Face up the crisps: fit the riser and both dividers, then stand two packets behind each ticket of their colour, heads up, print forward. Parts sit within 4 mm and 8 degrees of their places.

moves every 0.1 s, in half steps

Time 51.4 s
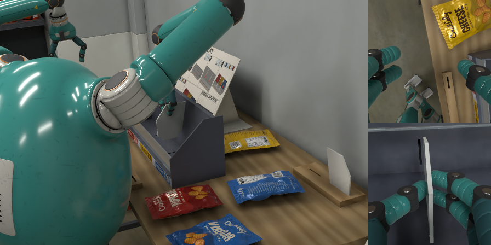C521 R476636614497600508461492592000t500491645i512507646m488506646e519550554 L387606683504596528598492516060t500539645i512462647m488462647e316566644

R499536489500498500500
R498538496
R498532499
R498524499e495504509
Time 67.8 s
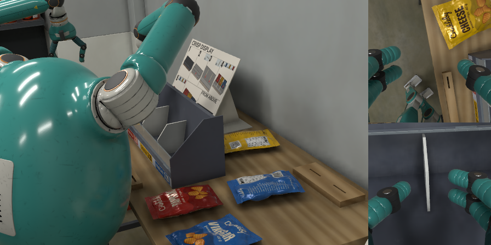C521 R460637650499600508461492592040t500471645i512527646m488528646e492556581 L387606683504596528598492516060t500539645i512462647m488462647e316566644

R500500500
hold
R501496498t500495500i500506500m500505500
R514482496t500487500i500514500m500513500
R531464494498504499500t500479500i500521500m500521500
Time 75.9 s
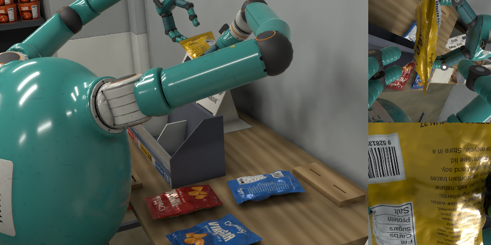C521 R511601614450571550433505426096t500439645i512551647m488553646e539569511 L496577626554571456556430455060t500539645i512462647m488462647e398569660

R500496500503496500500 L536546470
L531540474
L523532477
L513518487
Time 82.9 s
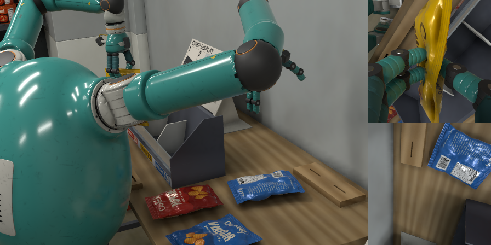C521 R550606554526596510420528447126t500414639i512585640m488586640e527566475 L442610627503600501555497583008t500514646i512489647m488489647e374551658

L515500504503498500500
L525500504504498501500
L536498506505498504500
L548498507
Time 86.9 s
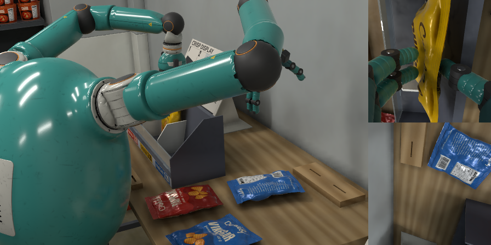C521 R550606554526596510420528447126t500414639i512585640m488586640e527566475 L478629636492600503593507535023t500519644i512479646m488479647e411567653

L506452502t500510501m500498500
L504444501t500506501
L503448502t500500501
L502462501t500497500
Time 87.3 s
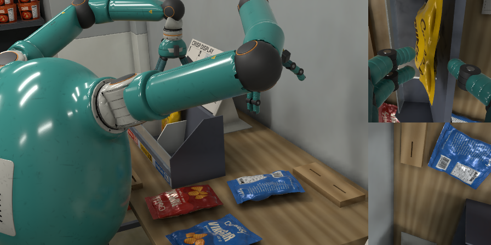C521 R550606553526596510420528447126t500414639i512585640m488586640e527566475 L479618636492600503593506536034t500528646i512477647m488477647e412562651

L502480501
hold
L500500500t500499500
Lt500499500
B500500499
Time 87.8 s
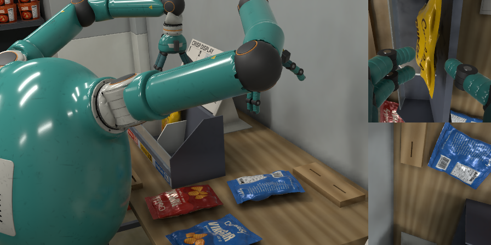C521 R550606554526596510420528447126t500414639i512585640m488586640e527566475 L479615636492600503593507536030t500525645i512477647m488477647e412561650

B498503492
B495507480
B491512465
B488517452
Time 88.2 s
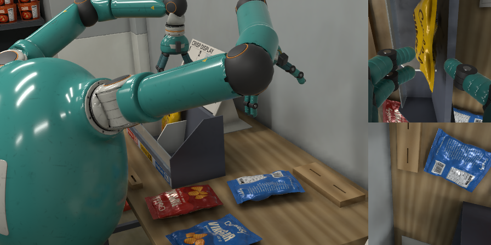C521 R548607546527596509417527452126t500414639i512585640m488586640e520566469 L482616633492600503595507530030t500524645i512477647m488477647e414561650

B485521441
B483524433
B483525429
B483525427
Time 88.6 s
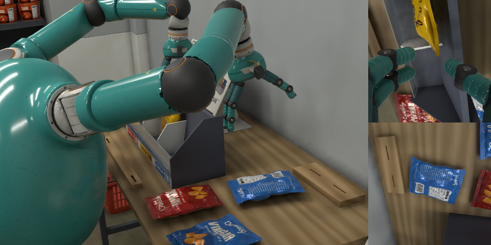C521 R533606520528596503409528469126t500414639i512585640m488586640e491566450 L485615618493600505599507511030t500524645i512477647m488477647e423561648

B483525429
B484523433
B486520441
B488517451
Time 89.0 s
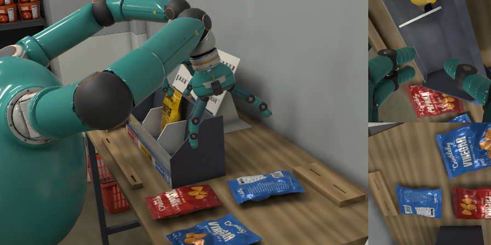C521 R513606497528596498405528488126t500414639i512585640m488586640e458566437 L486615603494600506599507491030t500524645i512477647m488477647e431561645

B491512465
B495507479
hold
hold
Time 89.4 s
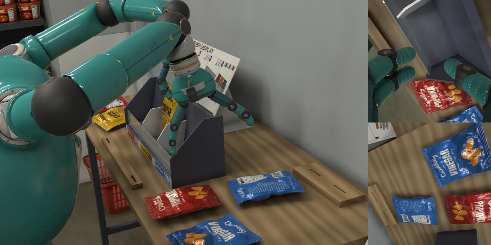C521 R505606490528596496404528495126t500414639i512585640m488586640e446566434 L485615597494600506598507484030t500524645i512477647m488477647e434561643

hold
hold
hold
R506508518503510502500
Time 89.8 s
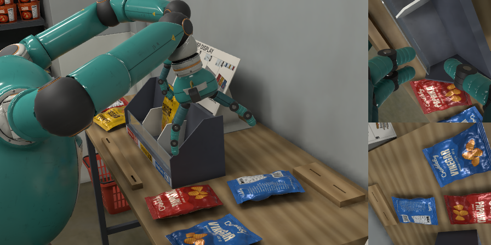C521 R506606490528596496404528495126t500414639i512585640m488586640e446566434 L486615597494600506599507484030t500524645i512477647m488477647e434561643

R517520536508522503500
R527530557509534505500
R531536570511544506500
R538544584514554508500
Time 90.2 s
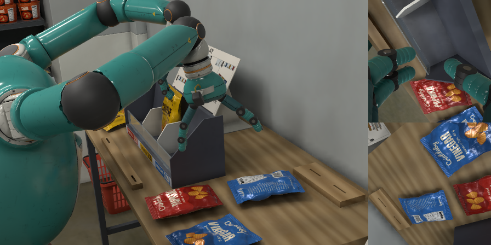C521 R511612501523597496405524519126t500414639i512585640m488586640e458566441 L486615597494600506599507484030t500524645i512477647m488477647e434561643

R542548592515560510500
R543550598514562508500
R543552598512562507500e569514583
R543550598511562509500
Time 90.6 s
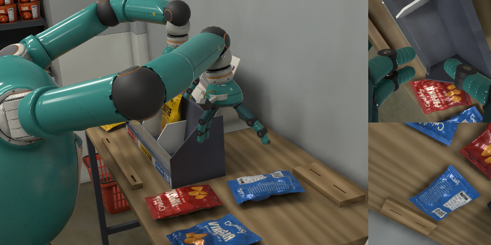C521 R519623522514599497422513561126t500414639i512585640m488586640e475570459 L486615597494600506599507484030t500524645i512477647m488477647e434561643

R543548598511564509500
R541552596508562509500
R542550595508560509500
R539544587505556509500
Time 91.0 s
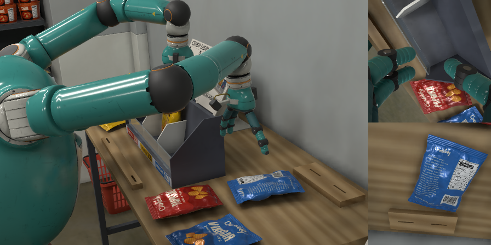C521 R528634543505600499458504591126t500414639i512585640m488586640e486576480 L486615597494600506599507484030t500524645i512477647m488477647e434561643

R531538573504548508500
R522530556503536505500
R517520539503526502500
R509510520500514500500
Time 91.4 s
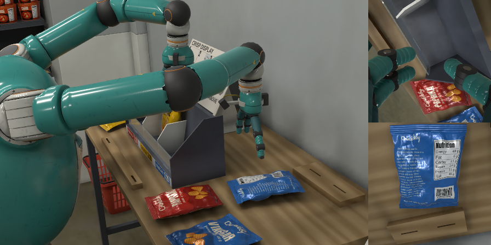C521 R533641556500600500486500599126t500414639i512585640m488586640e490581496 L486615597494600506599507484030t500524645i512477647m488477647e434561643

hold
R501498498501500498500
R501498498
R503504500
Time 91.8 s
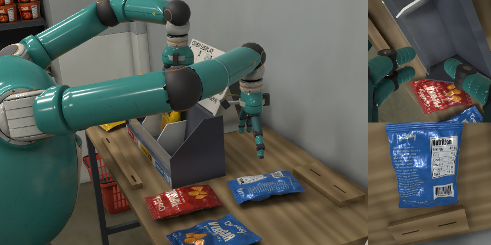C521 R534641557500600500488500599126t500414639i512585640m488586640e490581496 L486615597494600506599507484030t500524645i512477647m488477647e434561643

R510522500e502504507
R521542499
R534562499
R541578499500498500500
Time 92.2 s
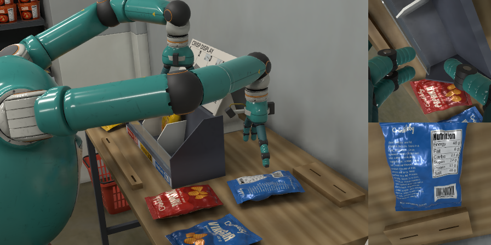C521 R538650557500600500488500599126t500414639i512585640m488586640e490585500 L486615597494600506599507484030t500524645i512477647m488477647e434561643

R538586497
R530582498
R518572499501500498500
R507562501
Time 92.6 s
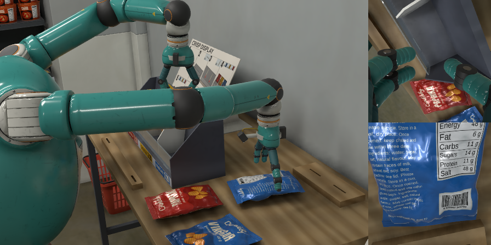C521 R545667556500600500487500599126t500414639i512585640m488586640e490596506 L486615597494600506599507484030t500524645i512477647m488477647e434561643

R503552500
R502544501e497518510
R500526500
hold
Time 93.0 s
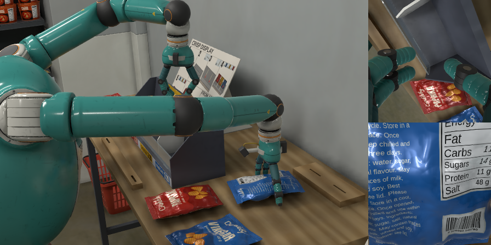C521 R545676556500600500487500599126t500414639i512585640m488586640e490601508 L486615597494600506599507484030t500524645i512477647m488477647e434561643

hold
hold
hold
hold
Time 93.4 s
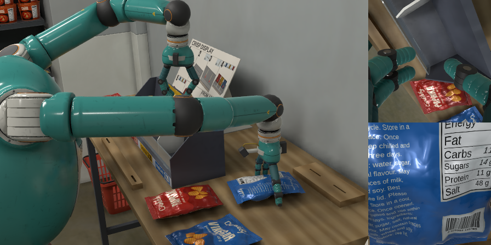C521 R545676556500600500487500599126t500414639i512585640m488586640e490601508 L486615597494600506599507484030t500524645i512477647m488477647e434561643

hold
R501500498t500503502i500495503m500495503 L498498499498504499500t500503500i500496500m500497500
Rt500511507i500486507m500486507 L498496496494508498500t500512500i500488500m500488500
Rt500512506m500486506 L497496495492508497500t500514500i500485500m500485500
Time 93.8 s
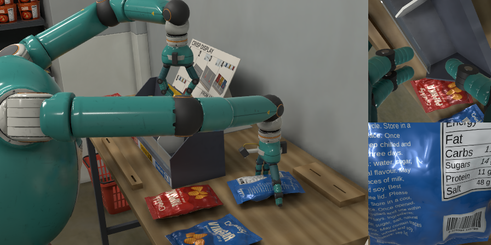C521 R545676556500600500487500599126t500417641i512581643m488581643e490601508 L486615597495600505598505481037t500528645i512473647m488474647e434561644

Rt500511504i500488504m500488504 L495498496492508497500t500511500
Rt500509501i500490501m500490501 L495498496492508497500
R500502500t500505501i500487501m500487501 L495496496491510498500
Ri500488500m500493500 L495494493490512497500m500499500
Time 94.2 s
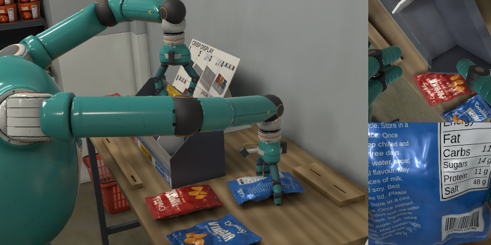C521 R545676556500600500487500599121t500428645i512567646m488566646e490601508 L485614596498600499597502475059t500538645i512462647m488462647e432561647

Rt500506500i500494500m500494500 L495494491489514494500
Rt500511501i500498501m500498501 L493494492488516493500
Rt500505502i500495501m500494501 L493492492487518494500
R500500500t500508503i500490502m500490502 L493492492487516494500
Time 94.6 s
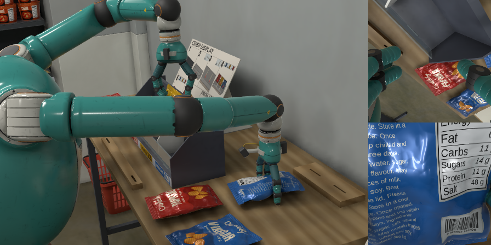C521 R545676556500600500487500599115t500433645i512565646m488565646e490601508 L483613594502600490593495464060t500539645i512462647m488462647e430563652

R500496500t500510503i500487502m500487502 L495492491488516493500
R498484499 L492492491486518492500
R500470500t500509502i500491501m500491501 L492492488485520490500
R500452500t500507501i500492500m500493500 L490492490486520489500
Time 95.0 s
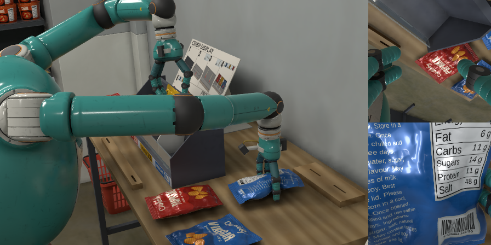C521 R545673556500600500487500599100t500439647i512557647m488555648e490599507 L482611591506598480587485452060t500539645i512462647m488462647e428565656

R497442500t500507500i500492500m500493500 L490492490484520488500
R493428499502504501500t500508500i500492500m500493500 L490492490484520488500
R483418499505512504500i500493500 L493492489485520490500
R466408498511522509500t500504500m500495500e497448452 L493492489486520489500
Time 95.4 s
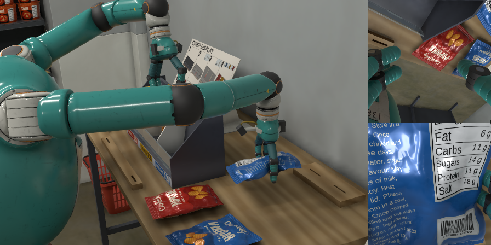C521 R543658556500600502491498600092t500443647i512553647m488552647e491591502 L480609589511594468577471442060t500539645i512462647m488462647e425568662

R447404496517534514500t500502500e494446434 L492492488486518486500
R437404496520540516500i500495500e489452427 L489490489487518484500
R430408495521542519500t500502500m500497500 L490492490487518484500
R417436495523550526500t500502500i500496500 L492492488486518486500
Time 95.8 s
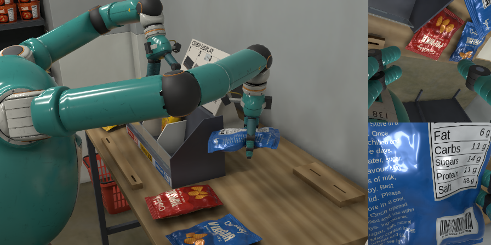C521 R530637555492598517519484597093t500442646i512552647m488551647e488580487 L479607586517589457564457436060t500539645i512462647m488462647e422571666

R403466497524560534500 L493494489486518486500
R396488496525562543500t500502500 L493494489487518484500
R394496495525560545500e465504409 L492492488488518483500
R397502495521558547500e462502416 L492494488488516483500
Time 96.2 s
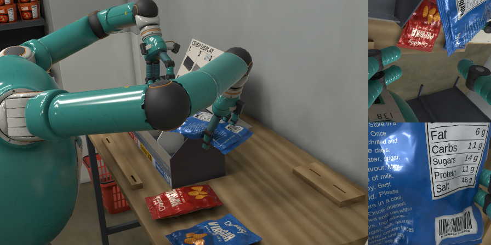C521 R508632555479589541563481575094t500440645i512552647m488551647e482580467 L477606584520582447549444433060t500539645i512462647m488462647e419576670

R404504498517552546500i500497500m500498500e462506429 L492494488488516483500
R419506499515542542500t500502500e465508441 L492492488488516483500
R434506499513534538500e470506454 L494498485488514483500
R450508499509526530500 L501518470490514484500
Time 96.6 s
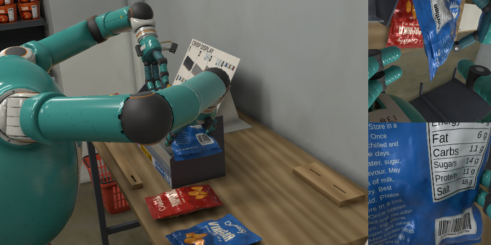C521 R490633555470576558587497548095t500440645i512553646m488552647e475581454 L476604580524574438533433433060t500539645i512462647m488462647e417580673

R463504499507518521500 L509538453492512488500e520528488
R480500499504508511500 L514546447495506493500
L514546453
R500502500500500503500 L514542460
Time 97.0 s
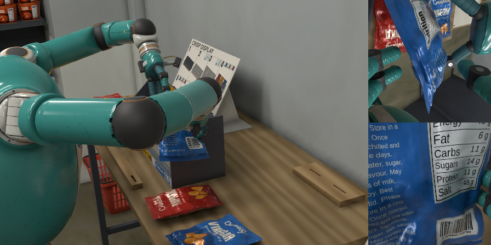C521 R485633555468571563591505541096t500440645i512553646m488552647e472581451 L478613570525571434526429434060t500539645i512462647m488462647e422586669

R502500501 L512532469
L506520482
hold
hold
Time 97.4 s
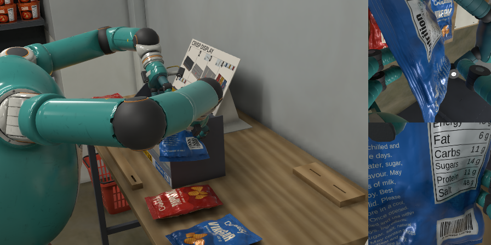C521 R485633555468570563591505541096t500440645i512553646m488552647e473582451 L480618566525571434526429434060t500539645i512462647m488462647e425588666

hold
hold
hold
L500500500496496505500t500493500i500507500m500507500
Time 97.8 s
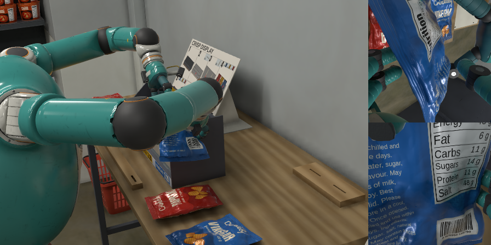C521 R485633555468570563591505541096t500440645i512553646m488552647e473582451 L480618566525570434526429435059t500539645i512462647m488462647e425588666

L500500500495490509500t500488500i500512500m500512500
L500500500495488509500t500488500i500512500m500512500
L498500499497492508500t500488500i500512500m500512500
L497500500498496506500t500488500i500513500m500512500
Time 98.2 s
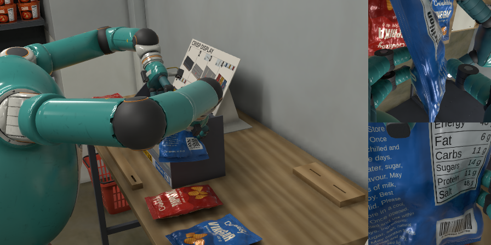C521 R485633555468570563591505541095t500440645i512553646m488552647e473582451 L480618566525570433535429439031t500524646i512476647m488476647e425588667

L500500500499498502500t500488500i500513500m500513500
L500500500t500494500i500505500m500506500
Lt500494498i500505498m500505498
Lt500488495i500510496m500510496
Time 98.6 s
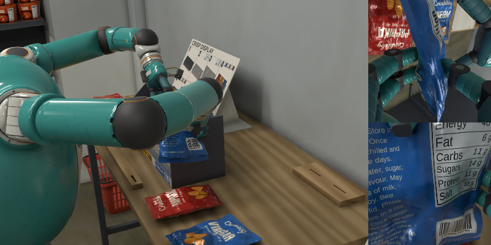C521 R485633555468570563591505541095t500440645i512553646m488552647e473582451 L480618566526570433536429440017t500517646i512483647m488483647e425588667

Lt500484493i500513495m500513495
hold
Li500509497
Lt500490496
hold
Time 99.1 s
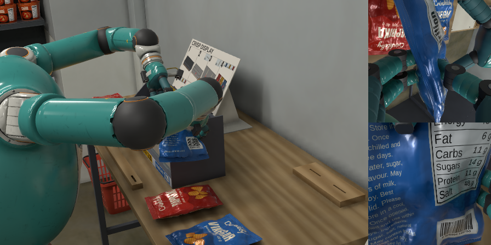C521 R485633555468571563591505541096t500439645i512553646m488552647e473581451 L480618566526570433536429440006t500511643i512488645m488488645e425588667

R506490489t500498501i500503500m500504500 Li500508497
R511476476t500486499i500517499m500519498
R516462464t500477495i500528495m500528495 L499494502502498501500
R521454458i500526493m500527493 L496490505503496505500
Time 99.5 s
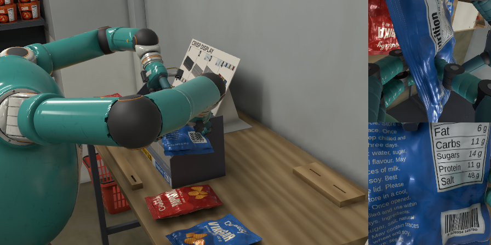C521 R487629551468571563591505541126t500425643i512569645m488569645e470580449 L480618566526570433536429440004t500510643i512489645m488489645e425588667

R521456461t500487494i500519493m500521492 L492482507507494508500t500491496i500508497
R516466470t500494497i500508497m500509496 L489472507508490512500m500507498
R508480483i500502499m500501499 L487460510514484518500
R502492494t500501500i500499501 L482448514518478522500t500491496
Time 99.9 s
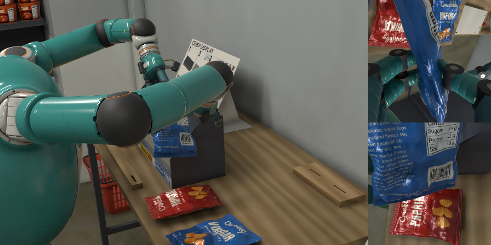C521 R491621544468571563591505541126t500413638i512587639m488587639e467577446 L478612568524576440547437439003t500510643i512489645m488490645e425580665

Rt500501501 L476440517523472526500
Ri500499500 L474440520526468528500
L470454522530464529500
L469472524533460529500
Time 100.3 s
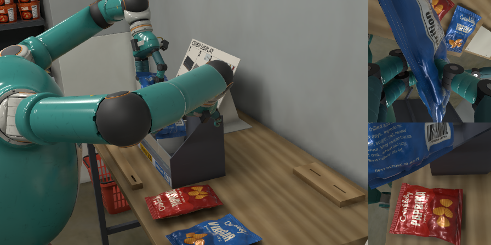C521 R491621544468571563591505541126t500413639i512585640m488585640e467577446 L471600572518590460572460443003t500509643i512489645m488490645e425563659

L468494521534458527500
L469514519533458523500
L474530520531462519500
L476540517526468515500
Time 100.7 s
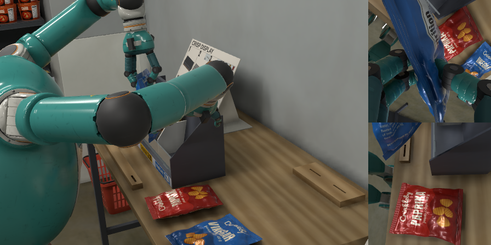C521 R491621544468571563591505541126t500414639i512585640m488585640e467577446 L465602577509599487592486462003t500509643i512489645m488490645e426553651

R500500500 L482538514520474511500
L487530510515482507500t500491496
L492520507512488504500i500509497
L493512502508492503500m500507497
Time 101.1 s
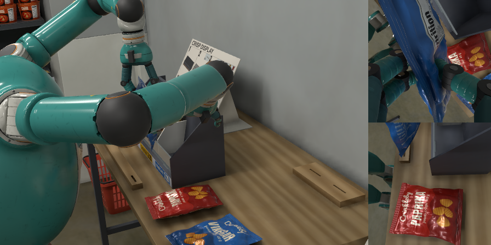C521 R491621544468571563591505541126t500414639i512585640m488585640e467577446 L461609579504600500597496476003t500509643i512489645m488490645e428552647

L497506500
hold
hold
L500500500
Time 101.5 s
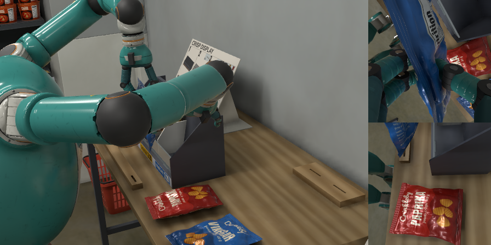C521 R491621544468571563591505541126t500414639i512585640m488585640e467577446 L461610580503600501597497477003t500509643i512489646m488490645e428552646

hold
hold
hold
hold
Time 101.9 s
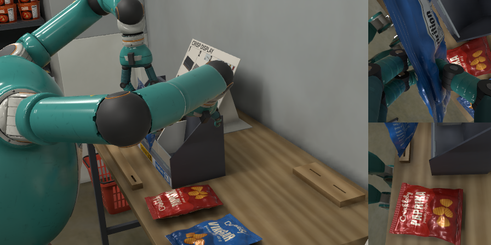C521 R491621544468571563591505541126t500414639i512585640m488585640e467577446 L461610579503600501597497477003t500509643i512489646m488490645e428552646

hold
L502500501500504500500
L502502501499510502500
L506504502500514503500e503504500
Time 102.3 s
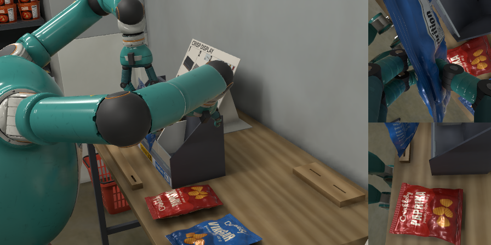C521 R491621544468571563591505541126t500414639i512585640m488585640e467577446 L461610580503600501597498474003t500509643i512489646m488490645e428553646

L509504505499518504500
L515504507499522504500
L523506513499522504500
L534506519498518506500
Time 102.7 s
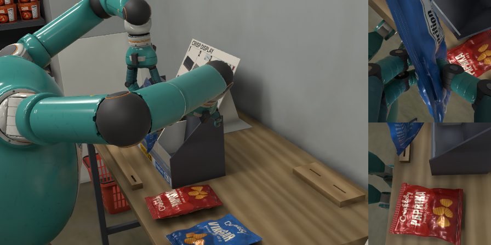C521 R491621544468571563591505541126t500414639i512585640m488585640e467577446 L464611581500600500592500460003t500509643i512489646m488490645e430555647

L540504524498514506500
L545502530500508503500
L548502536500504503500
L550504537
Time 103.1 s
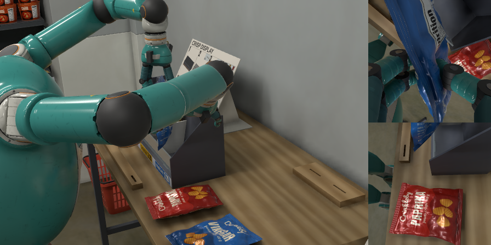C521 R491621544468571563591505541126t500414639i512585640m488585640e467577446 L474612588496600499588503453003t500509643i512489646m488490645e431559647

L548508536500498500500
L544516532500492500500
L539522525500488500500
L532528518498482499500
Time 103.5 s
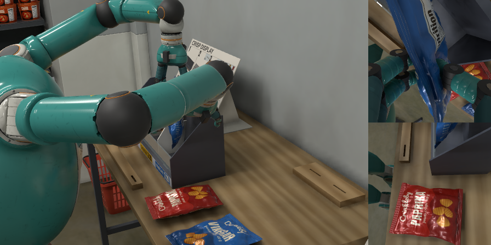C521 R491621544468571563591505541126t500414639i512585640m488585640e467577446 L483615595495600499591504458003t500509643i512489646m488490645e433563647

L525530510500476497500
L519534505498472499500
L514534501500470500500
L513532500500468500500
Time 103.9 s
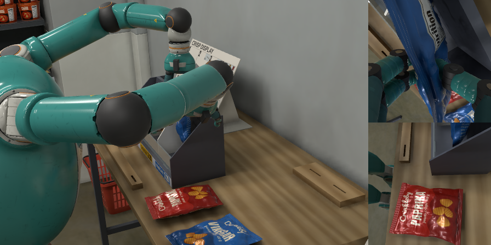C521 R491621544468571563591505541126t500414639i512585640m488585640e467577446 L487622597496600497597504477003t500509643i512489646m488490645e434567647

L513526500499466502500
L513524503498466503500
L516522502498470503500
L516520502498476506500e509508489
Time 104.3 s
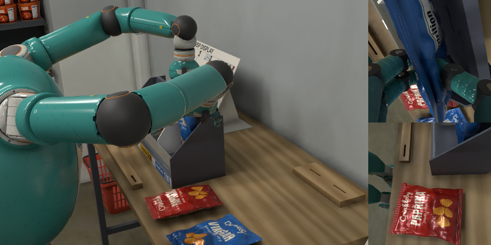C521 R491621544468571563591505541126t500414639i512585640m488585640e467577446 L491628597495600495600505501003t500509643i512489646m488490645e436569647

L516520505497478508500e508508486
L515516507497484508500e507512491
L512514504498488506500t500490496
L508516503498492506500
